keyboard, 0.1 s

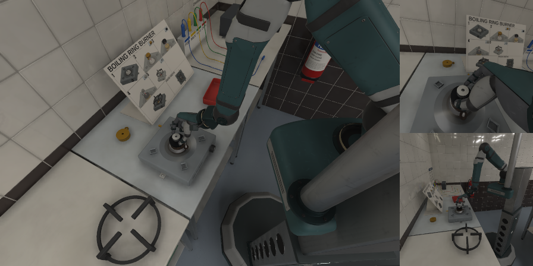R -99 595 411, -46 85 -28, -52 0 85, 26, tips 15 18 125, 15 75 126, 6 43 74. Base. Camera 705, -2 81 58, 100 3 0

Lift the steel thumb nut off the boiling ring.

> r1
